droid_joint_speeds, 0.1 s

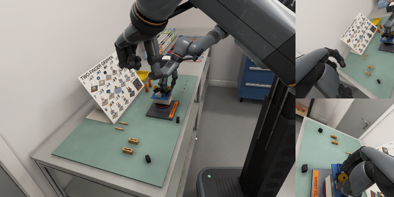R joints -2 56 -39 136 24 -53 22, 418 -126 163, 5 4 -100, 78 63 6, 28, tips 17 25 124, 26 69 125, 6 69 125, -13 41 67. L joints 13 74 17 122 99 -87 -8, 482 316 463, 0 -1 -100, -70 71 0, 32, tips 17 -13 109, 27 -79 110, 6 -44 75, -13 -40 67. Torso joints 837. Base. Camera 424 713 660, 11 -83 -55, -99 -7 -9

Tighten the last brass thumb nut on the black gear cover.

[1.03, 0.70, -0.38, -0.27, 2.41, 0.46, -2.21, 0.71, 0.000, 0.000, 0.000, 0.000, 0.000, 0.000, 0.000, 0.000, 0.000, 0.000, 0.000, 0.000, 0.01, 0.00, -0.01, -0.01, 0.00, 0.00, 0.00, 0.67, 0.000, 0.000, 0.000, 0.000, 0.000, 0.000, 0.000, 0.000, 0.000, 0.000, 0.000, 0.000, 0.000, 0.000, 0.000, 0.00]
